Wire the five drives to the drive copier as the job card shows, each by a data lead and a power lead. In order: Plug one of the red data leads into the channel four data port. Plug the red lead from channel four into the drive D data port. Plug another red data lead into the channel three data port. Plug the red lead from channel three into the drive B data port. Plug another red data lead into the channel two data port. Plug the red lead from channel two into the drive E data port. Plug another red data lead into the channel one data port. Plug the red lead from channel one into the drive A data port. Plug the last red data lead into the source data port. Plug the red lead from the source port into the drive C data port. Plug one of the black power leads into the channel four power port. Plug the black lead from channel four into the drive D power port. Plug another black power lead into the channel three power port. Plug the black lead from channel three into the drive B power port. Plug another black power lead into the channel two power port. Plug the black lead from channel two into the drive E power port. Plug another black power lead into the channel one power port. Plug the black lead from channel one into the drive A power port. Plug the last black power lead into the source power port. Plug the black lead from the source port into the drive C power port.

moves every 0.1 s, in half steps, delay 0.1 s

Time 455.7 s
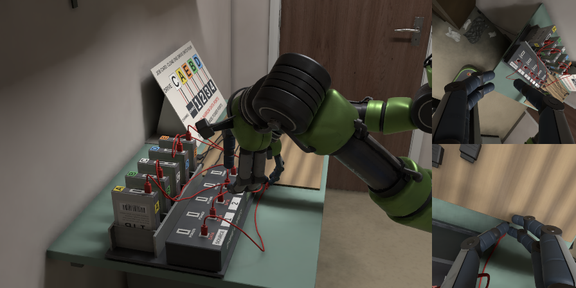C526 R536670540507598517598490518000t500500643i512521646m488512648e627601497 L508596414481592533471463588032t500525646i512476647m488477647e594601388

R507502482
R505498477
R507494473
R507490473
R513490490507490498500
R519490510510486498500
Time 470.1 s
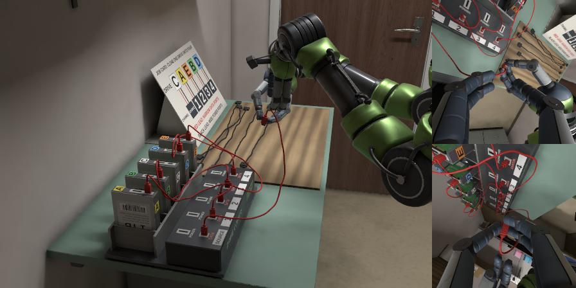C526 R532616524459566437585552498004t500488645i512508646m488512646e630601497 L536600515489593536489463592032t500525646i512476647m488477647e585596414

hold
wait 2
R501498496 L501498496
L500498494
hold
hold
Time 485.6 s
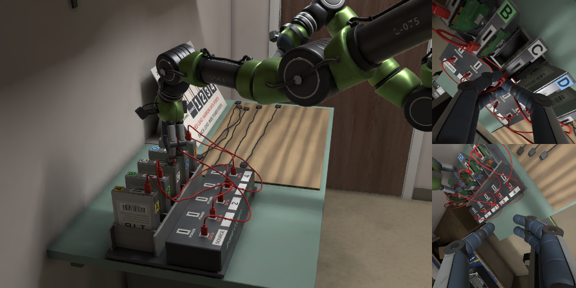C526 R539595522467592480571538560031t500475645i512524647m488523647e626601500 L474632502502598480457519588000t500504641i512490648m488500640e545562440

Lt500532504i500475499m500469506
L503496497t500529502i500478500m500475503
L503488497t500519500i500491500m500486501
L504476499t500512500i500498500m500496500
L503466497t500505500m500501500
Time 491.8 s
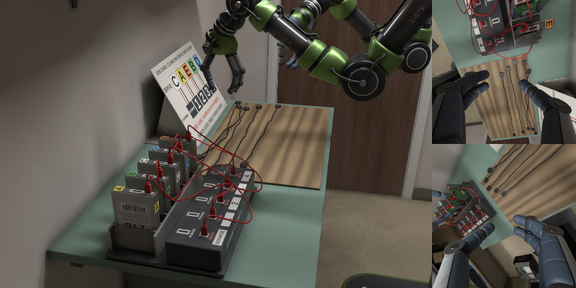C526 R554596583467592481571538560031t500475645i512524647m488524647e655600615 L507604555502600494417505556051t500534645i512467646m488467647e592589524

B499471500
B500478500
B501486500
B500494500
hold
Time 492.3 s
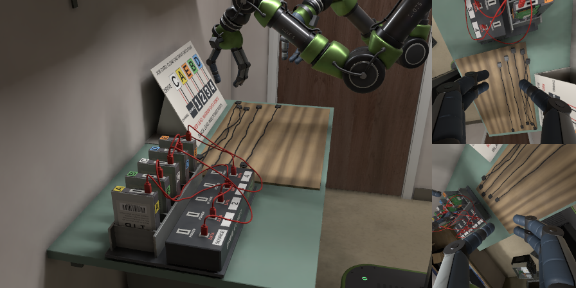C526 R557596593467592481571538560031t500475645i512524647m488524647e658600624 L510604565501600494417505556051t500534645i512467646m488467647e595589534

hold
hold
hold
hold
hold
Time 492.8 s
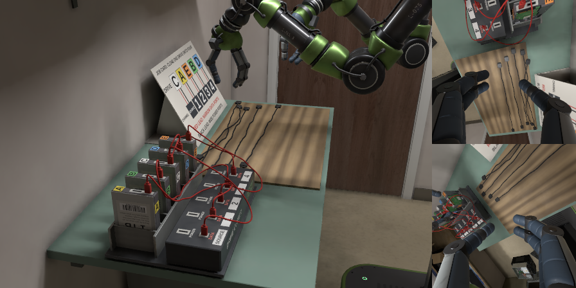C526 R557596592467593481571537560031t500475645i512524647m488524647e658600625 L509604564502600494417505556051t500534645i512467646m488467647e595589534

hold
hold
hold
L507532521503498503500t500496500i500505500m500505500
L512566542507498507500
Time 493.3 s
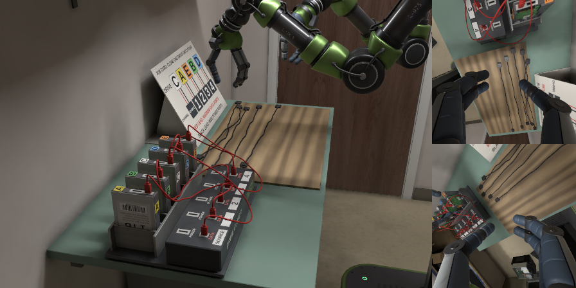C526 R557596592467593481571537560031t500475645i512524647m488524647e658600625 L509605565501600495417504556049t500534645i512468646m488468647e596589534

L515596562509498508500t500495499m500504499
L515606568507500507500t500483496i500513497m500513497
L515610568507504504500t500495499i500504499m500505499
L515612565504506501500t500504502i500498501m500498501
L514614561504506499500
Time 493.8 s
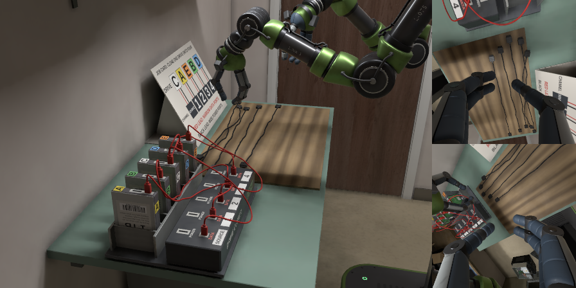C526 R557596593467593481571537560031t500475645i512524647m488524647e658600625 L512626578498600499418499557032t500525644i512476646m488476646e604593535

L515618554503506497500
L512620539501506496500i500498500m500498500
L510622521
L501614484497500497500
L494602452494494500500
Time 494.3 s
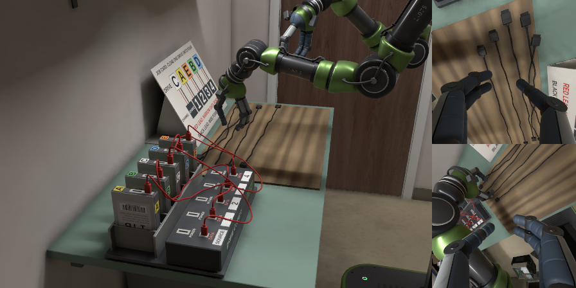C526 R557596593467593481571537560031t500475645i512524647m488524647e658600625 L514650585501600499419502559041t500530646i512472647m488472646e605593537

L485574424492490500500
L483548417493488502500
L486522437
L494510463496496501500
hold
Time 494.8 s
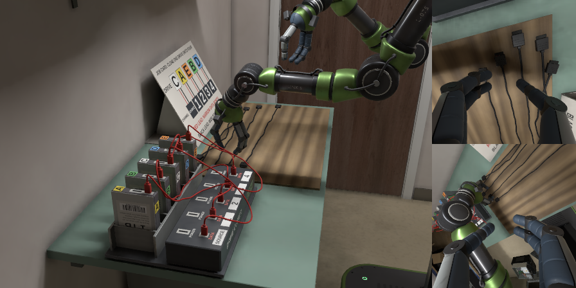C526 R557596592467593481571537560031t500475645i512524647m488524647e658600625 L511661572501600495416504554041t500530646i512472647m488472646e605594534

hold
hold
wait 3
L501496501
hold
hold
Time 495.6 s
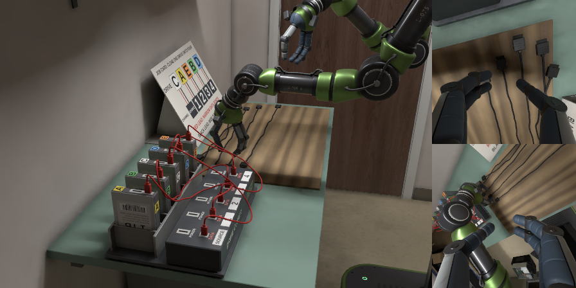C526 R557596593467593481571537560031t500475645i512524647m488524647e658600625 L510661571501600494416504554041t500530646i512472647m488472646e605594533

L500498500t500492499i500517500m500507500
Li500516501
Lt500494500i500517500
hold
hold
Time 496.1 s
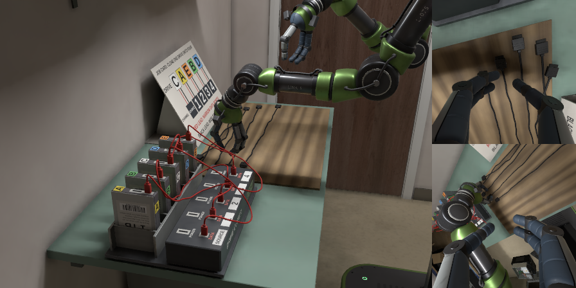C526 R557596593467593481571537560031t500475645i512524647m488524647e658600625 L510661571501600494416504554023t500523645i512488647m488478646e604594533

hold
hold
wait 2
L497516480500502500500
L492532462500504500500
L491540458
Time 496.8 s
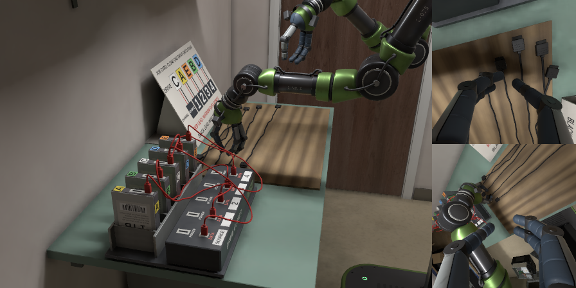C526 R557596593467593481571537560031t500475645i512524647m488524647e658600625 L510662570501600494416504555020t500522646i512492647m488479646e604594533

L494538466
L497530480
L500520492
L501514496
L501510499
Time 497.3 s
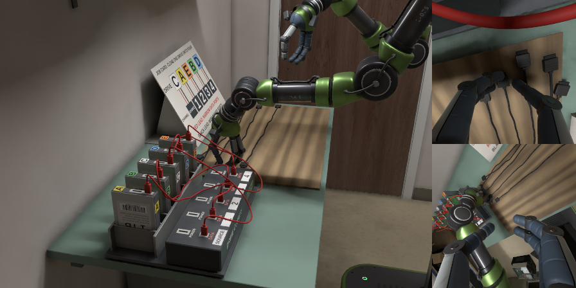C526 R557596593467593481571537560031t500475645i512524647m488524647e658600625 L508669565501600494417504556020t500522646i512492647m488479646e603593532

L503508500
hold
hold
Li500499501
Li500498502
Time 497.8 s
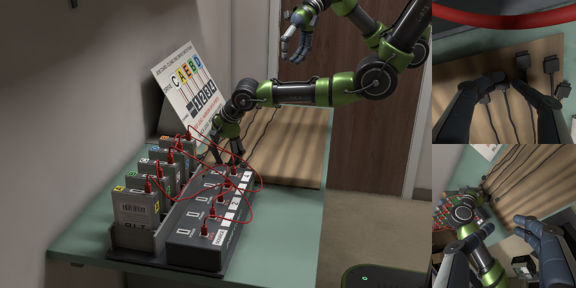C526 R557596592467593481571537560031t500475645i512524647m488524647e658600625 L508669565501600494417504556020t500522646i512493646m488479646e602593532

hold
Li500497502
Li500497502
R501500501
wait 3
R501498501 Lt500493500m500505500
hold
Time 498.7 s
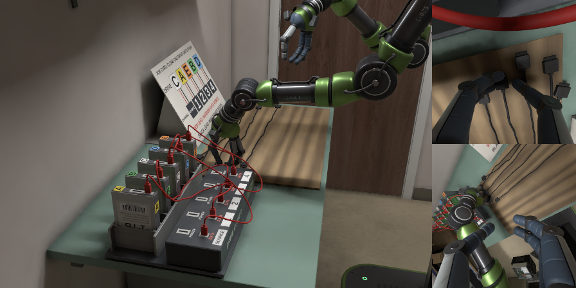C526 R557596593467593481571537560031t500475645i512524647m488524647e658600625 L508669565501600494417504556020t500522646i512492647m488479647e602593532

Li500497501m500506500
Lm500509499
Lm500511498
Lt500498499i500496501m500513497
Lt500497498i500495502m500514496
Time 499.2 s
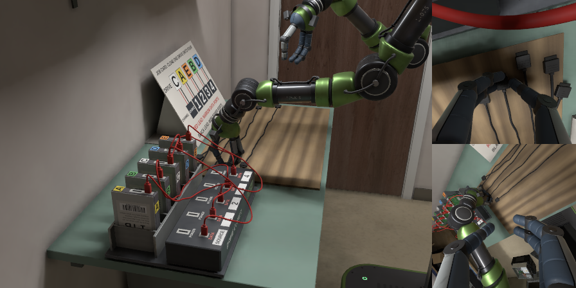C526 R557596593467593481571537560031t500475645i512524647m488524647e658600625 L508669565501600494417504556012t500517646i512493646m488482648e602593532

Lt500496498m500514495
Lt500495497i500494503m500514493
hold
hold
Lt500498501i500500501m500500501
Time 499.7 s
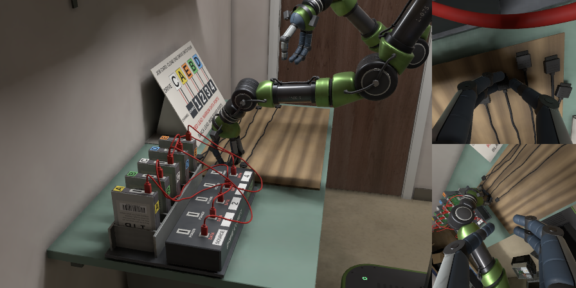C526 R557596593467593481571537560031t500475645i512524647m488524647e658600625 L508669564501600494417504556012t500517645i512492646m488484646e602593532

Lt500497502m500500501
Lt500495502
L504502501t500494500m500503499
L506496500t500493498i500502500m500505498
L506490500t500494496i500503499m500507496
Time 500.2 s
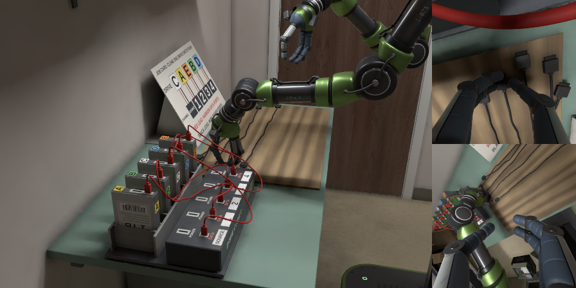C526 R557596593467593481571537560031t500475645i512524647m488524647e658600625 L508669565501600494417504556013t500516647i512491647m488481648e602593532

L504486499
L503476503t500502497i500500499m500505498
L504468507m500508499
L506460514t500502499i500497500m500510499
L506456517t500499500i500497501m500511499
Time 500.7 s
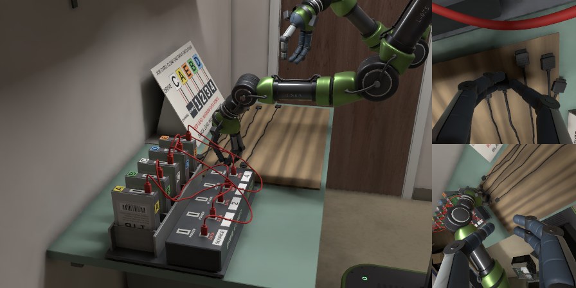C526 R557596593467593481571537560031t500475645i512524647m488524647e658600625 L509665566501600494417504556014t500519645i512492646m488484647e604594532

L506462514t500496501i500498501m500510498
Lt500492501i500500501m500508498
L503488503
hold
Lt500496497i500501499m500498498
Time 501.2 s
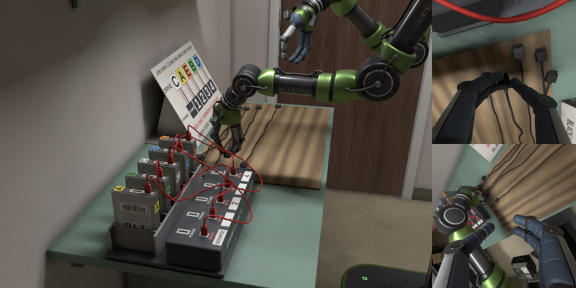C526 R557596593467593481571537560031t500475645i512524647m488524647e658600625 L509660567501600494417504556014t500518647i512491647m488485648e604594532

Lt500494495m500498496
Lt500493494m500498496
Lt500494494m500503495
Lt500495498i500501501m500507497
Lt500498501m500512498
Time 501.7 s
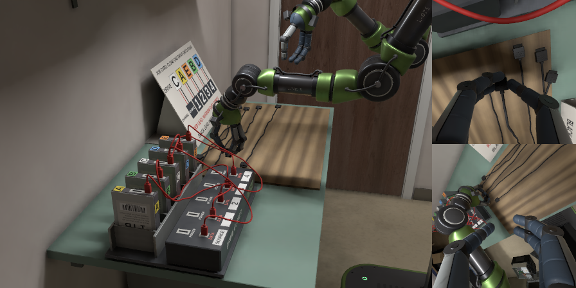C526 R557596593467593481571537560031t500475645i512524647m488524647e658600625 L509660567501600494417504556011t500513642i512492646m488479644e604594532

hold
hold
Lt500501502i500499499m500504502
Lt500500503m500505503
L504482501t500499503i500499500m500507503
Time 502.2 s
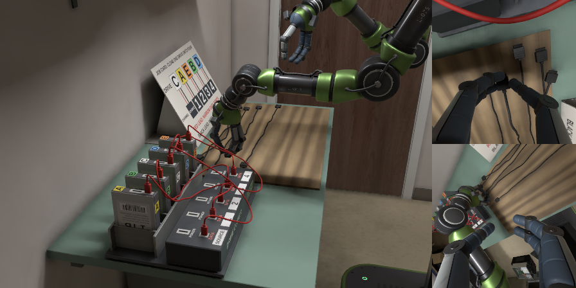C526 R557596593467593481571537560031t500475645i512524647m488524647e658600625 L509660567501600494417504556013t500517646i512493646m488482647e604594532

L506446503499504501500t500496501m500508500
L516414513503510503500t500494498m500509497
L534394528509518503500t500492495m500507495
R504498499 L557394542520524503500
L574400550537522499500
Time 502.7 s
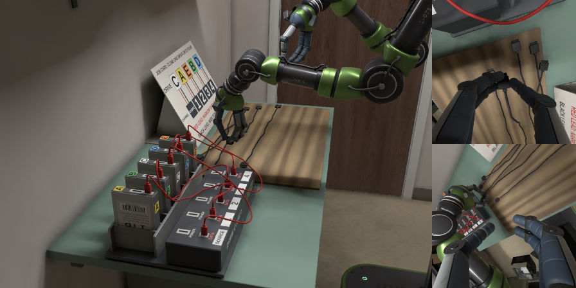C526 R557596593467593481571537560031t500475645i512524647m488524647e658600625 L512647570499600497420501561012t500516646i512492647m488483649e607595531

L587408551552518495500t500499499m500502497
R504500499 L591414547564514492500t500500499m500504495
L594418544568512491500m500506495
L595418540571510491500t500498499i500501500m500508495
L597418538569510489500t500496500m500509498
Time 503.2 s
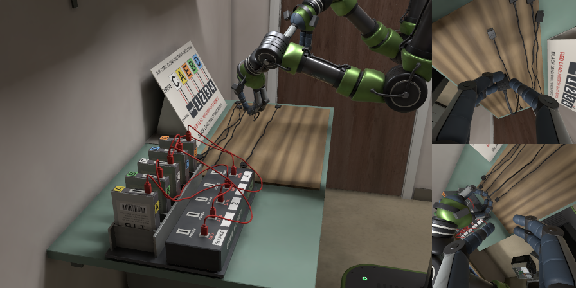C526 R557596593467593481571537560031t500475645i512524647m488524647e658600625 L529629580503594533428480566014t500518645i512492647m488483645e619599526

L595420537569508489500t500494499i500501499m500509500
R503498500 L588424533563508489500
L575434526555506492500
L558450518542504494500t500497499i500499501m500500501
L535470509t500495498
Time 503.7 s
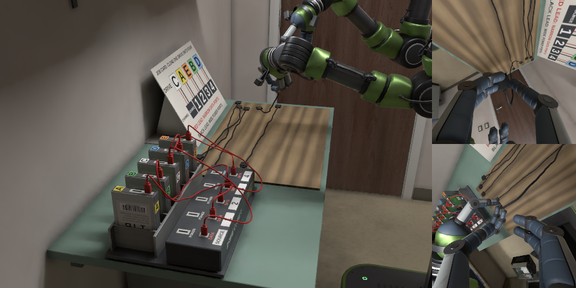C526 R557596593467593481571537560031t500475645i512524647m488524647e658600625 L547613588511572569429457556012t500517646i512493646m488483647e634601521

Lt500494498m500501499
Lt500493498i500499501m500504497
L501498501503500497500i500499500m500508495
L501498501501500499500m500511495
Lt500502500i500501499m500505499
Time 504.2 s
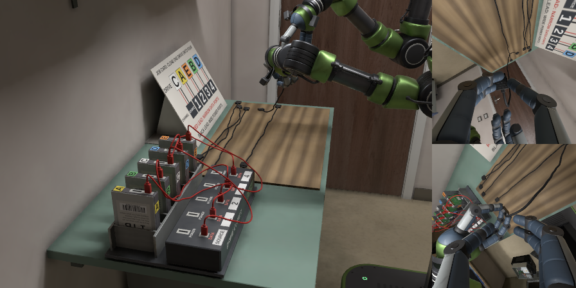C526 R557596593467593481571537560031t500475645i512524647m488524647e658600625 L549611589513565574428454553012t500515645i512491647m488481646e637601520

Lt500503500m500507500
Lm500510500
Li500501500m500511499
Lt500497500i500500501m500510499
Lt500493499m500508497
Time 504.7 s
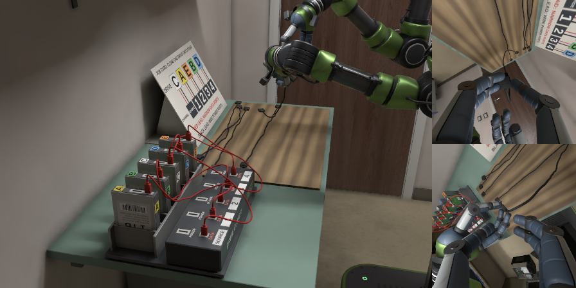C526 R557596592467593481571537560031t500475645i512524647m488524647e658600625 L549611589513565574428454553014t500520646i512493646m488486648e637601520

hold
Li500499500m500496497
Lt500491497m500494496
Lt500490496i500499499m500494496
Lt500495498m500499498
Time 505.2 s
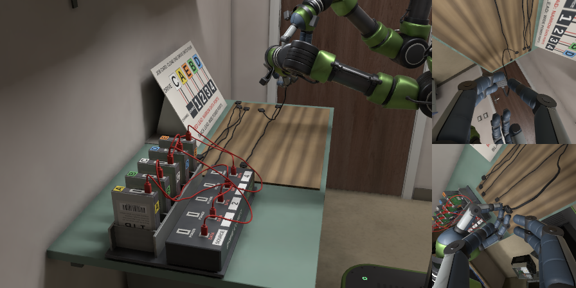C526 R557596592467593481571537560031t500475645i512524647m488524647e658600625 L549611589513565574428454553009t500512645i512492647m488481645e637601520

Lt500503501m500502502
Lt500506502m500504502
Li500500501m500503502
Lt500503501m500502501
R500508497
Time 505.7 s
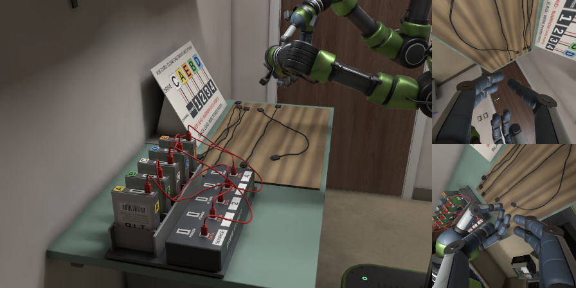C526 R557596592467593481571537560031t500475645i512524647m488524647e658600625 L549611589513565575428454553011t500515645i512491647m488483646e637601520

R497530494500500503500 Li500501500
R491550492500502506500
R490562490502502507500
R487560490
R489552492
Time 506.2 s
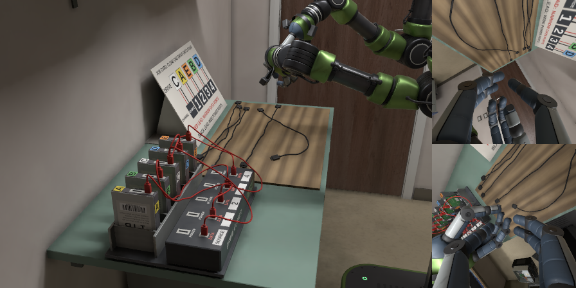C526 R555603591465592482570539560031t500475645i512524647m488524647e661601625 L549611589513565575428454553011t500515645i512492647m488483647e637601520

R491538494
R494524497
R499512499
hold
hold
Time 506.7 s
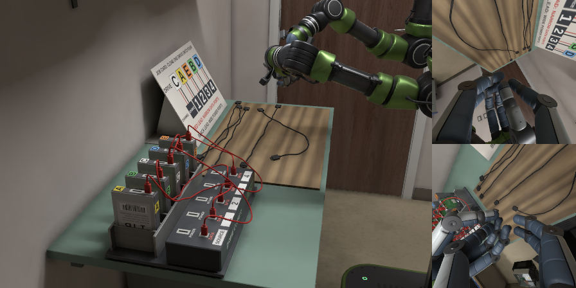C526 R554610590464592482570539560031t500475645i512524647m488524647e664601626 L549611589513565575428454553011t500515645i512492647m488483647e637601520

hold
hold
hold
L503500500
L504502501
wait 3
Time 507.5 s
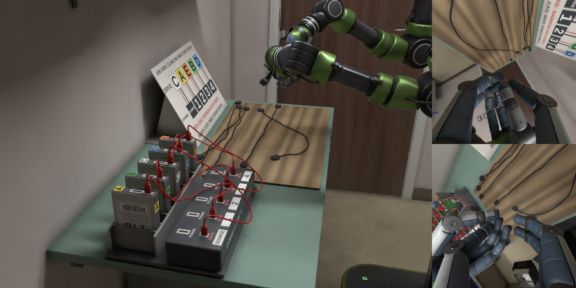C526 R554610590464592482570539560031t500475645i512524647m488524647e664601626 L550611589513565575428454553011t500515645i512492647m488483647e638601520

Rt500506500i500493500
Rt500524496i500476492
Rt500528493i500473489
Rt500522493i500476488
Ri500487492
R503500500
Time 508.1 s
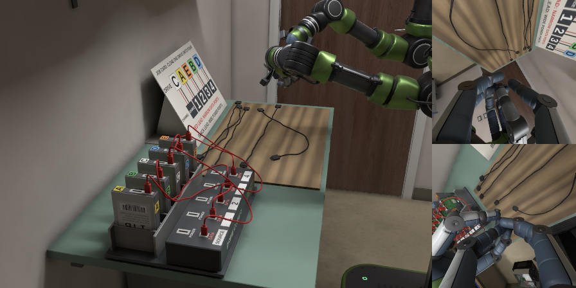C526 R554610590464591482570539560000t500497642i512502639m488524647e664601626 L550611589513565575428454553012t500515645i512492647m488481647e638601520

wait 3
Rt500479504i500521508m500499500
Rt500478504i500522508m500501500
Rt500481503
R503496500
R509480503i500504500 L503498500
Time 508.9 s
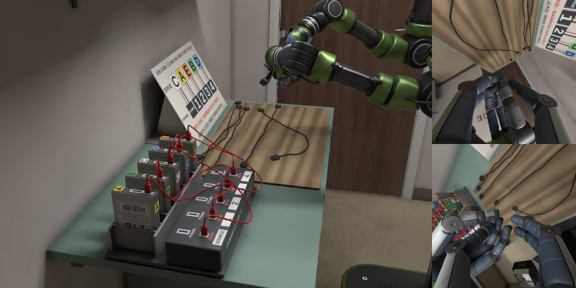C526 R554610590464592482570539560029t500477646i512522647m488524647e664601626 L550611589513565575428454553011t500515645i512492647m488483647e638601520

R516464507
R521450510m500499500
R524444512
R524442512
R523446511
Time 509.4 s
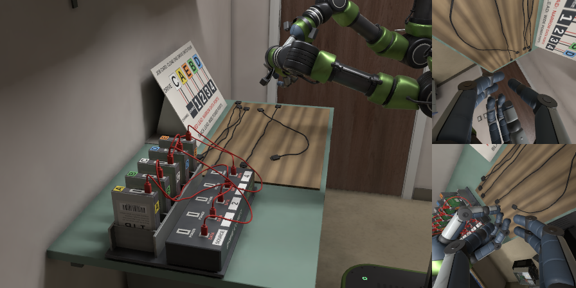C526 R557603592464591482570539560032t500475646i512524647m488524647e663601626 L550611589513565575428454553011t500515645i512492647m488483647e638601520

R517460508
hold
hold
hold
hold
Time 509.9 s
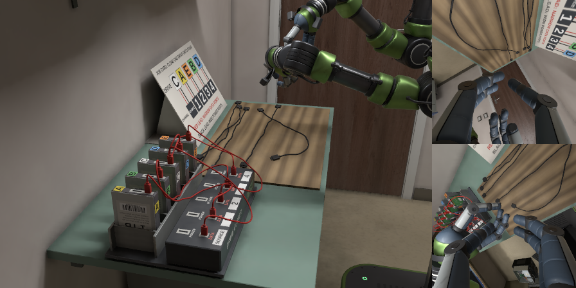C526 R559596593464591482570539560031t500475646i512524647m488524647e662601625 L550611589513565575428454553011t500515645i512492647m488483647e638601520

R507500524500500497500 L500500497487512513500t500507500i500486500m500495500
R512500551498500493500 L498502493473522524500t500514500i500480500m500488500
R517500572498500490500 L497502492461532534500i500482500m500489500
R518500582498500490500 L497502489457536536500
R520498586497500492500 L497502489457540536500
R522498589498498493500 L497502486457540536500
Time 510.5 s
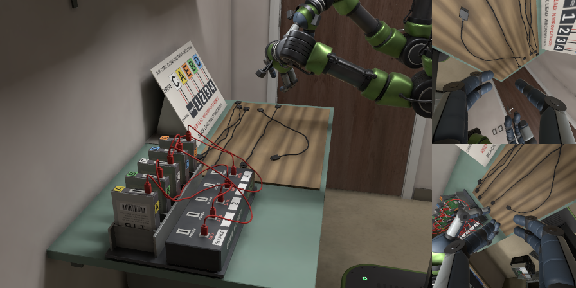C526 R561597602468593481572537559031t500475646i512524647m488524647e662601626 L549612587511579560444455570039t500528645i512473647m488472647e633601521

R524498590498498493500 L498504484457542533500
R524498590 L498504484455542532500
R525498594 L497506483455544529500
R527498596 L497510483455544526500
R528498603 L497522483455546523500
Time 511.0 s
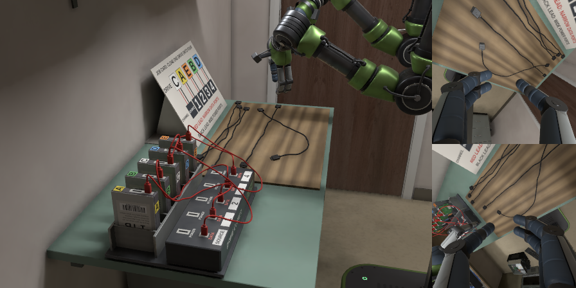C526 R565596621472594480572535559031t500475646i512524647m488524647e662601628 L548614584504595531478471593041t500529645i512472647m488471647e625600525

R531498606501500501500 L498538482456546519500
R531496606501500504500 L497566483459542513500
R532496599503500506500 L498596484466534509500
R528496583503500506500 L498618490477524503500
R522496563503500506500 L503626494487514502500
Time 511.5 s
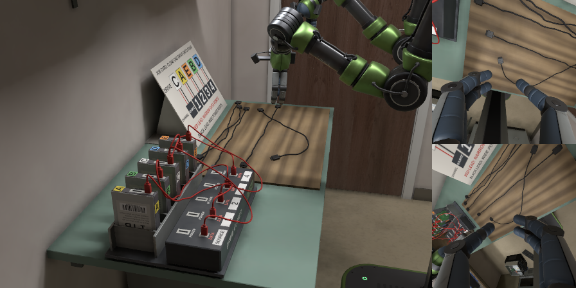C526 R571596642470593480572536560031t500475646i512524647m488524647e662601630 L547624580496600502510499600041t500529645i512472647m488471647e621599528

R516496546503500506500 L503618497
R513496535 L503602497
R510498521 L503566497
L503534497
hold
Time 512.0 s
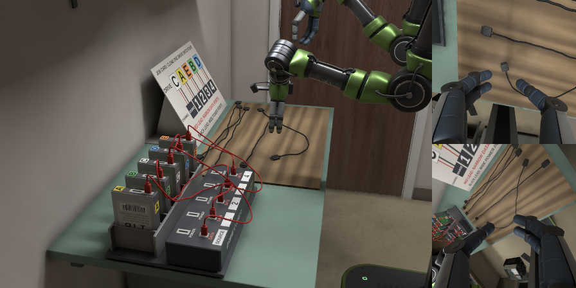C526 R574596652467592481570538560031t500475646i512524647m488524647e662601631 L547646579496600496516504599041t500529645i512472647m488471647e624600527

hold
L501500499
hold
hold
hold
R500498497 L500498497
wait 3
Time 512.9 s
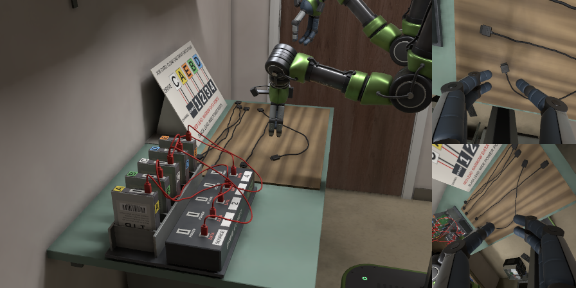C526 R574596652467592481571538560031t500475646i512524647m488524647e662601631 L546647579495600496516504599041t500529645i512472647m488471647e624600527

L501538499500496500500
L500570497500492500500
L501570496500492500500
hold
L501514499
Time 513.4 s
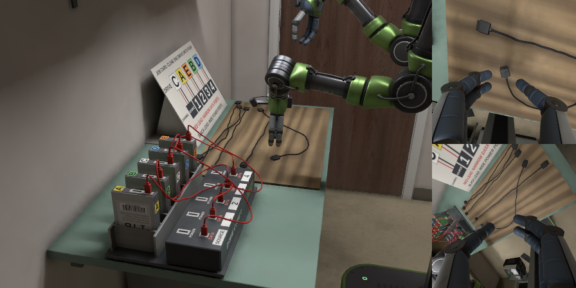C526 R574596652467592481571538560031t500475646i512524647m488524647e661601631 L546656578496600496512504599041t500529645i512472647m488471647e625600526

hold
hold
hold
Lt500493500i500517500m500507500
hold
Li500517499
